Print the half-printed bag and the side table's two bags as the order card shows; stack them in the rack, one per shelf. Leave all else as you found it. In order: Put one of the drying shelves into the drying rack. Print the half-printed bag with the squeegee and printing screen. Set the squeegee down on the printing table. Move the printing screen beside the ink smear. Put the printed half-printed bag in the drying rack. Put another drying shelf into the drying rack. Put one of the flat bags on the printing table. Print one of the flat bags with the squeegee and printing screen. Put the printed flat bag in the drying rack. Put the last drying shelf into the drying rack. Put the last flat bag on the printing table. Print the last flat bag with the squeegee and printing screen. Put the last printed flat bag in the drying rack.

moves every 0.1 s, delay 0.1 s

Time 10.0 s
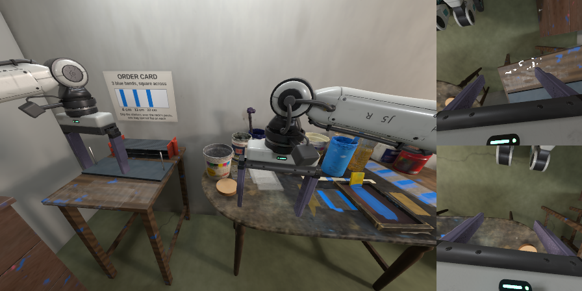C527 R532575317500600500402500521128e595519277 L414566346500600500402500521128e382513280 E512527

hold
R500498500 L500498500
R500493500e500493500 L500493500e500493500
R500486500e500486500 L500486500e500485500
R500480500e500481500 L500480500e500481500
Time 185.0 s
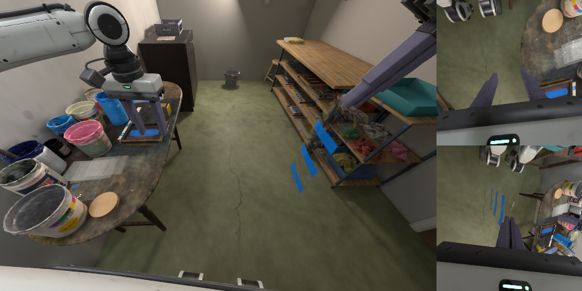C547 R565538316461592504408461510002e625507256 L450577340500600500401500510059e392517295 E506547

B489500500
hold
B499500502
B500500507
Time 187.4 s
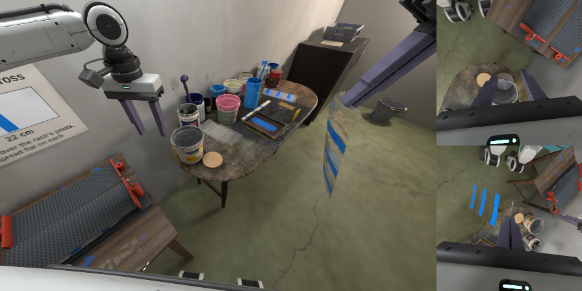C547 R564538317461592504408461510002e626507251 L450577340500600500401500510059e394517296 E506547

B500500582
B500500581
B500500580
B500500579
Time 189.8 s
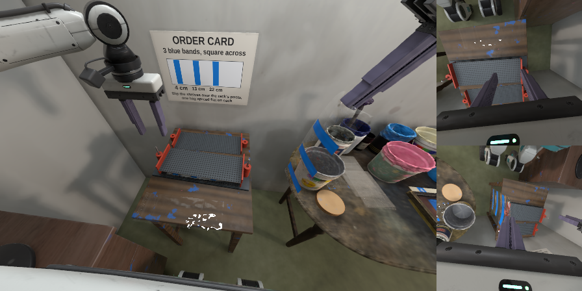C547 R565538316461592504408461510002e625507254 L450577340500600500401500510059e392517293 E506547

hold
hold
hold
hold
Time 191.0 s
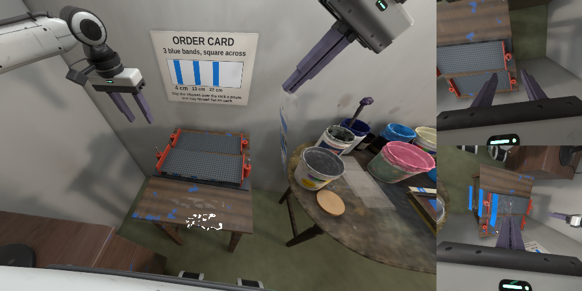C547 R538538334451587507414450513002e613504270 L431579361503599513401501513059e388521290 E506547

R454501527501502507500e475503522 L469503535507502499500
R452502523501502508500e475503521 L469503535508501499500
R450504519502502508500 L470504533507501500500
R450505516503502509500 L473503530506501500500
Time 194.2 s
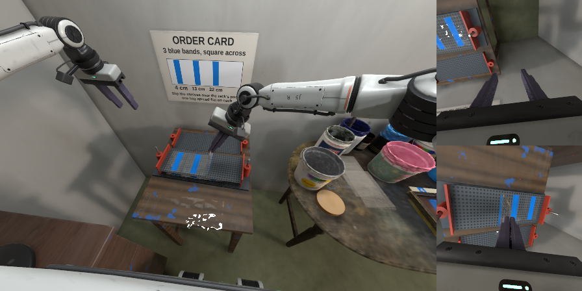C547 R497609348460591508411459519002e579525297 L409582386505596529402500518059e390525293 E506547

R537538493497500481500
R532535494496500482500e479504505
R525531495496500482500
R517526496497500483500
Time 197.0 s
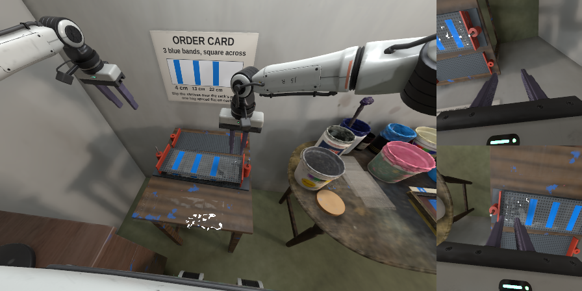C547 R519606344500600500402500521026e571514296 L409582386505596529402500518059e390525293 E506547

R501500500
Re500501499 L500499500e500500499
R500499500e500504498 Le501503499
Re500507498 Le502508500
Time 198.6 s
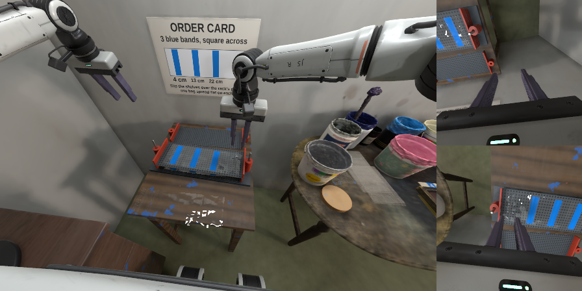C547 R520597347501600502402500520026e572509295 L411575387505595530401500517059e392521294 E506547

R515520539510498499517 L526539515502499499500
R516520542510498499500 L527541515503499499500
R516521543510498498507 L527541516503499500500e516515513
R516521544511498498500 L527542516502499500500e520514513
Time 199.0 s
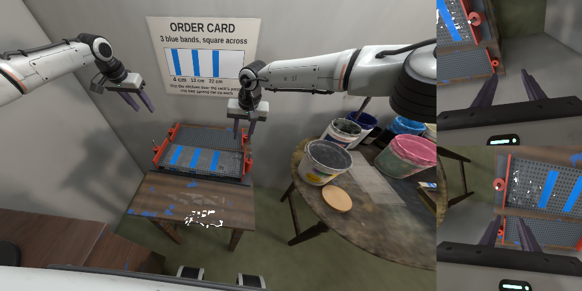C547 R528607367503598518401500517050e570519297 L424595394505594533401500515059e399530300 E506547

R516520544511498498506 L527541516502499500500
R515519541510498498500 L526540515503498499500
R513517537509498499500 L524537514
R510513529508498499500 L518528511502499500500
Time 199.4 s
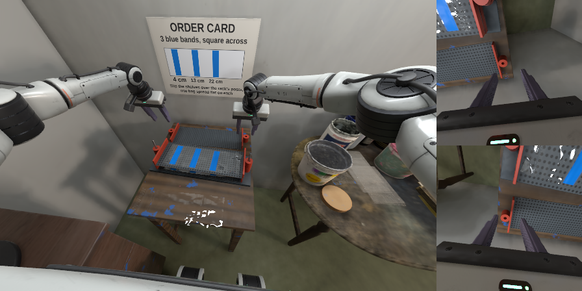C547 R535616385505595531401500513056e565530299 L436613401505593536401500513059e410538306 E506547

R507508520506499499500 L512519507
R503503510 L506509503
R500501503501500500503 L502502501
hold
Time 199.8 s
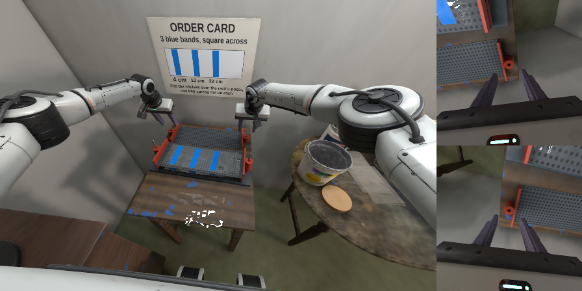C547 R537618390505593536401501512056e563534299 L439618403505593537401500513059e414541307 E506547

hold
hold
hold
hold
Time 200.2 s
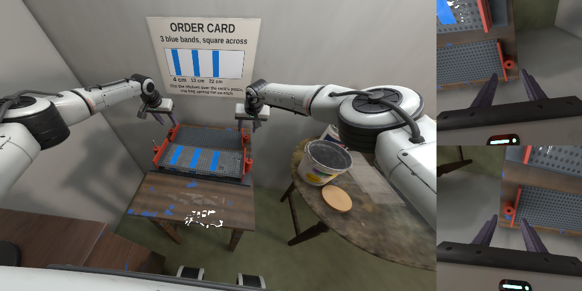C547 R537618390505593536401500513059e563534299 L439618403505593537401500513059e414541307 E506547

hold
R500512500 L500512500
R500523500 L500524500
R500528500 L500528500
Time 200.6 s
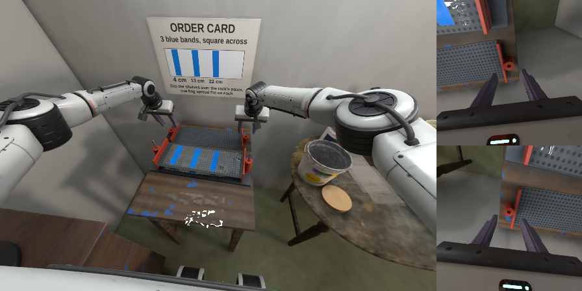C547 R537623390505593536401500513059e562538299 L439623403505593537401500513059e415544308 E506547

R500525500 L500525500
R500521500 L500521500
R500517501 L500517500
R499509500 L500510500
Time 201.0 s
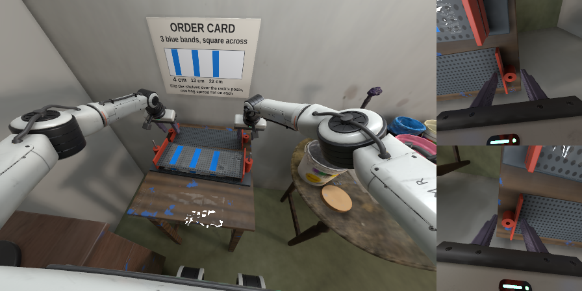C547 R537632390505593536401500513059e559544299 L439632403505593537401500513059e418549308 E506547

hold
R501499500
R501500500500500500460 L500499500500500500460
R500500500500500500460 L500500501500500500460
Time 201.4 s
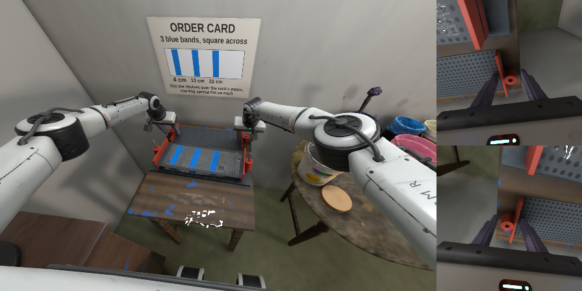C547 R537633390505593536401500513059e558546299 L439633403505593537401500513059e419550308 E506547

R500500500500500500460 L500500500500500500460
hold
R500500500500500500464 L500500500500500500461
hold
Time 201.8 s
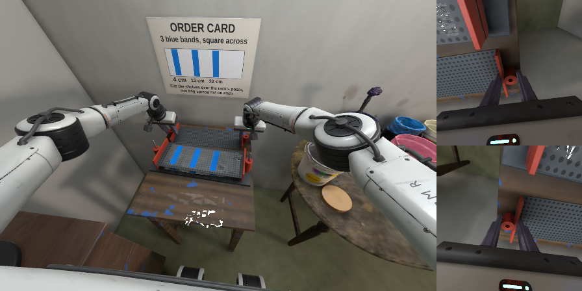C547 R537633390505593536401501513036e558546299 L439633403505593537401500513036e419550308 E506547

hold
hold
hold
hold
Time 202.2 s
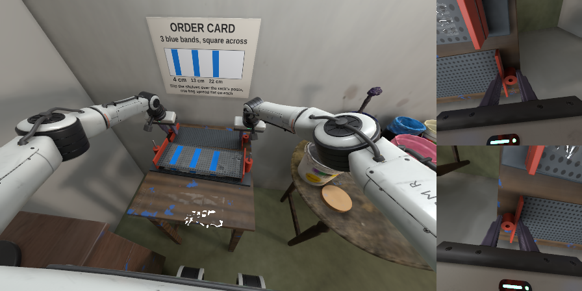C547 R537633390505593536401501513036e558546299 L439633403505593537401500513036e419550308 E506547

R500486500 L500485500e494488500
R500470500 L500470500
R500457500 L500457500
R499453500 L500452499
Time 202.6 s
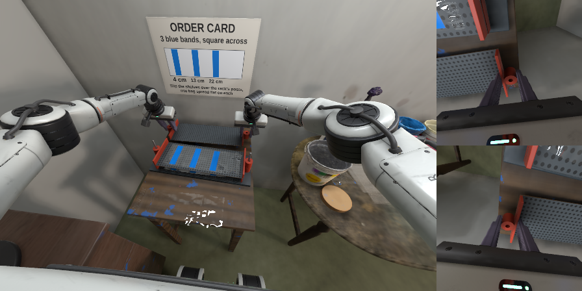C547 R537625390505593536401501513036e561541299 L439625403505593537401500513036e416546308 E506547

R499450499e508465499 L500449499
R500450496e509463496 L500450497
R498456484 L499457486
R497466470500501500500 L498466473500501499500e467477483
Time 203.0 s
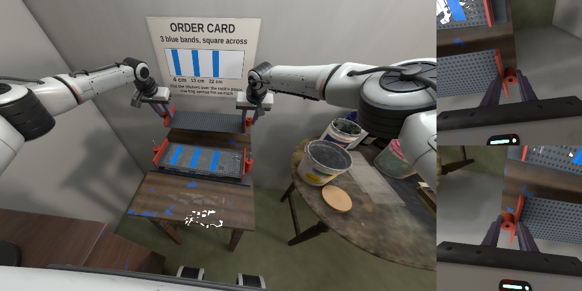C547 R537603388505593537401501513036e565525299 L439603401504593537401500513036e411535307 E506547

R495480458 L496480462
R495493450499501500500 L496493455499502499500
R494500447e526478486 L495500453499502499500
R495501447499501501500e523483487 L496501452499502499500
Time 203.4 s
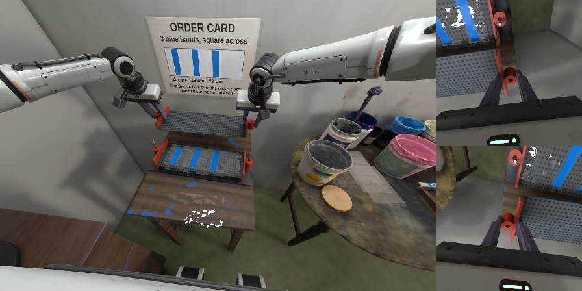C547 R535595369506593537401501515036e576508293 L437595384505593537401499514036e395528298 E506547

R495501448499501501500 L496501453
R495500452 L496501457499502499500
R495500463499501500500 L496501467
R497501475 L497501477
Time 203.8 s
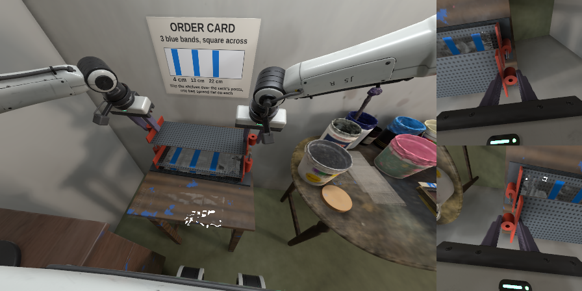C547 R532595348507593537402501517036e584499287 L435595365506593537401500516036e382528286 E506547

R499501487 L499501489
L500500497500501500500
L500500500
hold
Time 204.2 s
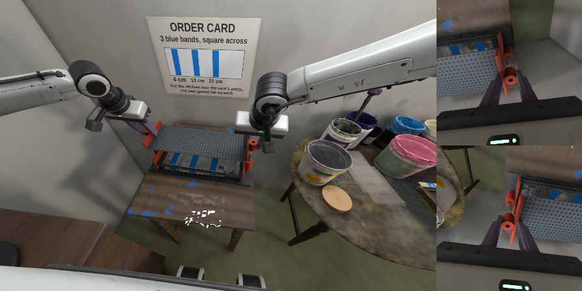C547 R532595343507593537402501518036e585497285 L435595360506593537401500517036e378529282 E506547

R500501500 L500501500
R500506499 L500506501
R499511499 L500511501e500499500
R499513499 L500513501500501499500
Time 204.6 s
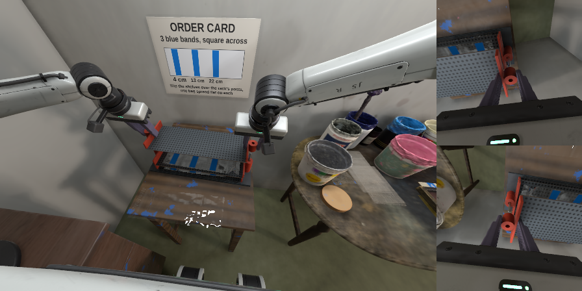C547 R532597343507593536402501518036e584498286 L435597361506593537402500517036e379529282 E506547

R500512500 L500511501
R500511500 L500510500
R500509500 L500509500
R500505499 L500505500
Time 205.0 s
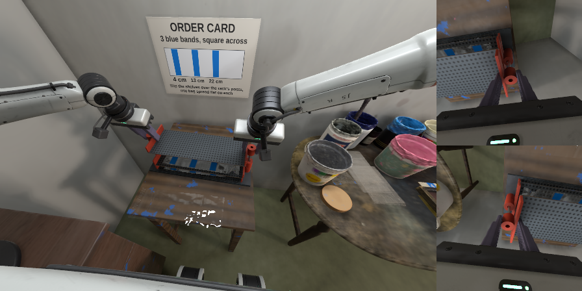C547 R532603343507593536402501518036e583501288 L435603361506593536402500518036e379530282 E506547

hold
R500500500
R500500500
R500502500 L500502500
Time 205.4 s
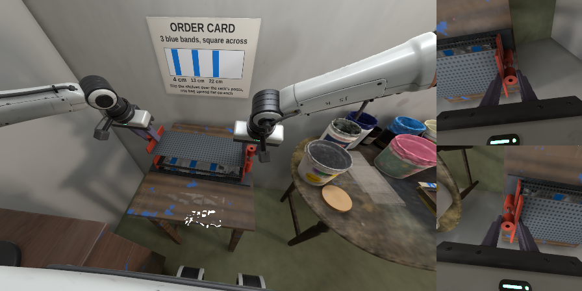C547 R532603343507593536402501518036e583501288 L435604361506593536402500518036e379530282 E506547

R500513499e504513505 L501512500
R500523500e505521508 L500523500
R500524500 L500523500
R500517500 L500517500
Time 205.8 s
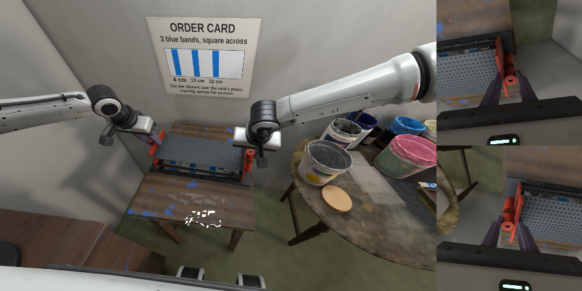C547 R532610343507593536402501518036e584506290 L434611361506593536402500518036e379532283 E506547

R500509499 L501508500
hold
hold
L500500500
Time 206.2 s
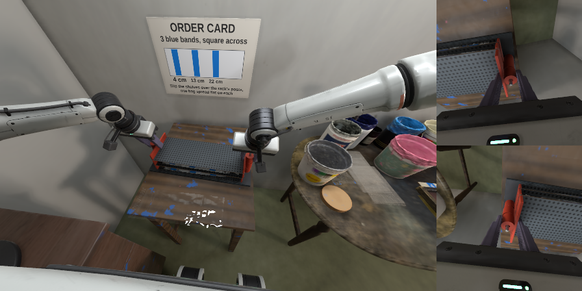C547 R532614343507593536402500518036e583509291 L435614361506593537402500518036e380534283 E506547

R500501500500500500518 L500501500500500499518
hold
L500500500500500500500
R500500500
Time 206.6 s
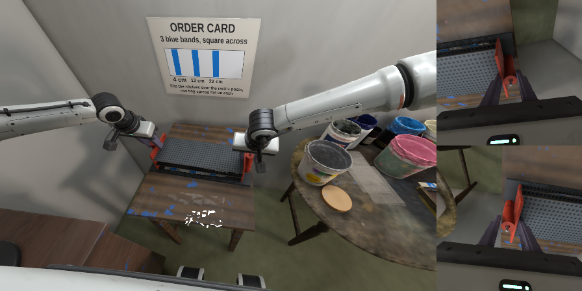C547 R532614343507593537402500518054e583509292 L435614361507593537402500518036e380534283 E506547

hold
hold
R500497500 L500498499
R500486498 L500488498
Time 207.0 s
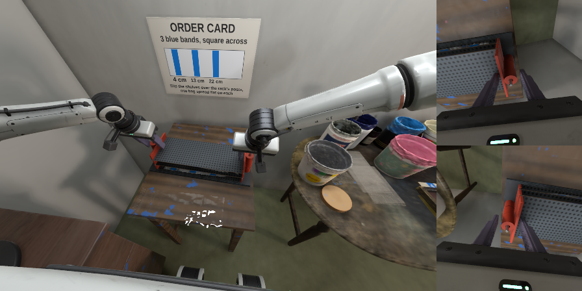C547 R532614343507593536402500518054e583509291 L435614361507593537402500518054e380534283 E506547

R499475495499500500497 L500477496
R495472487498500500500 L501471492499500500500
R489479478497499500500 L502468488497500500500
R480498469494499501500 L507466485494499501500
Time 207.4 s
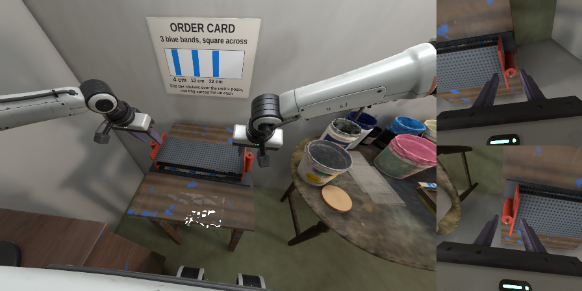C547 R530604338507594535402500518054e585504289 L435604358507593536402500518054e378531282 E506547

R472515464490499501487 L512465484492498501500e507483507
R470523462489498501500e478510511 L516466483490498501500e512481512
R469523461489498502493e478511511 L517466482488498502500e516481515
R469522460489498502500 L518465482488498502500
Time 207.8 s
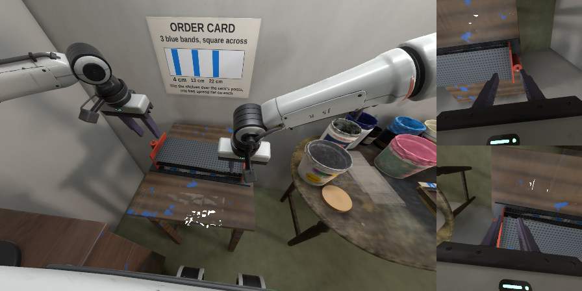C547 R518610323504597522401501515031e579505291 L440588351504597524401501515054e381525284 E506547

R470522461489499502494 L518465483488498502500
R471522462490499502500 L517468484489498501500
R472520465491499502497 L515471485490498501500
R478515473493499501500 L511478488492498501500
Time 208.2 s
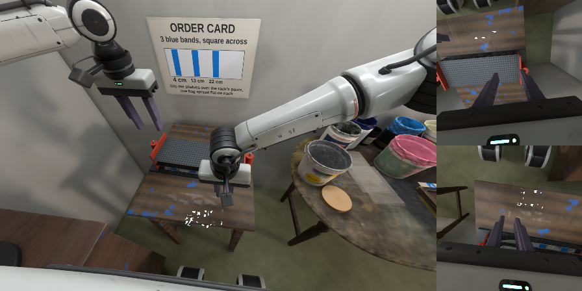C547 R504620305502600506401501513022e569513296 L448573343501600507401500512054e389517290 E506547

R486510483495499501500 L508485492495499501500
R493505492 L504492496
R498501497 L502497499499500500500
L500500500
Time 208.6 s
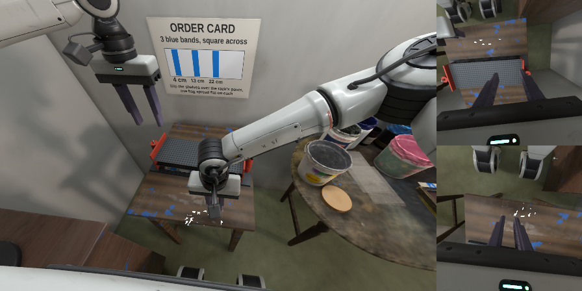C547 R499624299501600500401501512022e563518298 L451567340500600500401500511054e394514293 E506547

hold
hold
hold
R500510500
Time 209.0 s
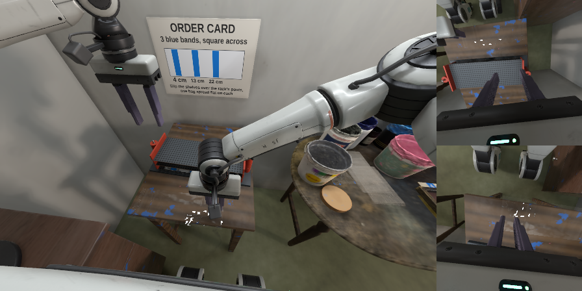C547 R499623299500600500401500512022e564518298 L451567340500600500401500511054e394514293 E506547

R500519500
R500522500
R500521500e495512502
R500516500e495508501
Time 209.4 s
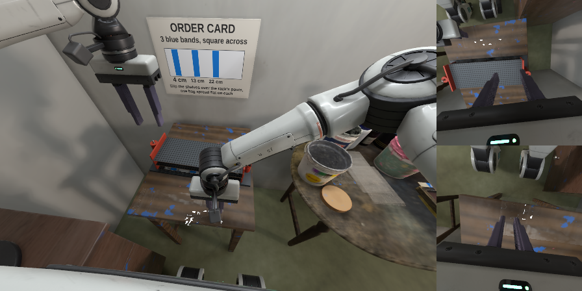C547 R499631299500600500401500512022e562522298 L451567340500600500401500511054e393514293 E506547

R500511500e496505501 Le500496498
R500508500
R500507500
hold
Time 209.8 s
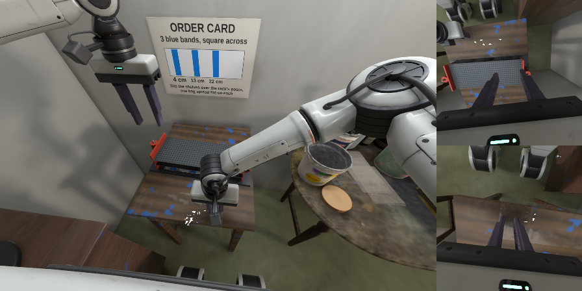C547 R499636299500600500401500512022e560525299 L451567340500600500401500511054e393513293 E506547

R501504500499500500490
R500504500499500500490
R500504500500500500490
hold
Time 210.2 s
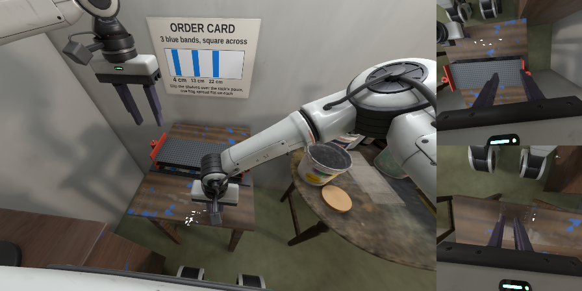C547 R499636299500600500401500512017e560525299 L451567340500600500401500511054e394513293 E506547

R501504500500500500494
R501504500500500500494
R501504500500500500495
hold
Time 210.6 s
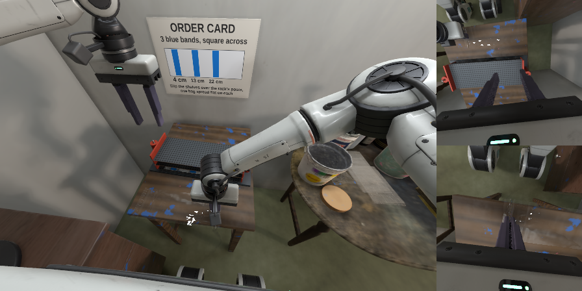C547 R499636299500600500401500512002e560525299 L451567340500600500401500511054e394513293 E506547

hold
hold
hold
hold
